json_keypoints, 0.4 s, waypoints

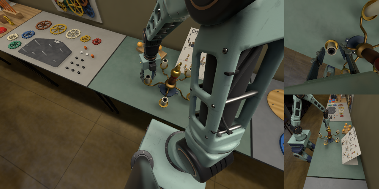R 347 289 129, 0 1 -100, 69 -72 -1, 56. Base. Camera -24 161 683, 40 18 -90, 42 -91 0
{"arm": {"points": [347.2, 287.9, 248.6, 320.3, 316.1, 128.9, 373.3, 261.0, 128.4]}, "base": [0.0, 0.0, 0.000]}

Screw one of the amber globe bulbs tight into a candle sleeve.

{"arm": {"points": [352.5, 288.8, 280.6, 321.5, 312.5, 160.8, 382.4, 266.3, 160.3]}, "base": [0.1, 0.0, 0.000]}
